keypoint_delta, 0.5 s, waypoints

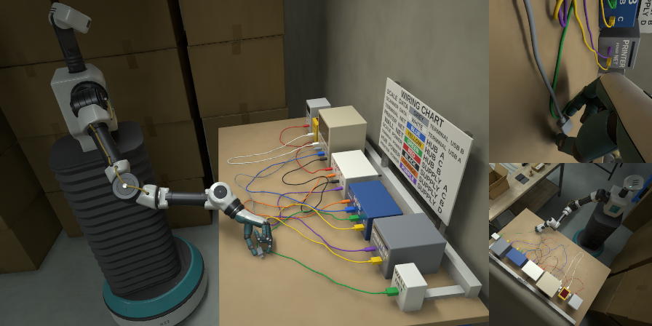R -31 805 749, 8 69 -71, 99 0 11, 15, tips 15 26 124, 15 68 125, 7 43 74, -10 40 66, -21 39 59. Base. Camera 1658, -6 53 84, 99 10 0

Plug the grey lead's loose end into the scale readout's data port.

R500501505503500500494500499t500503500i500498500m500500500r500500499l500500500 B500500500
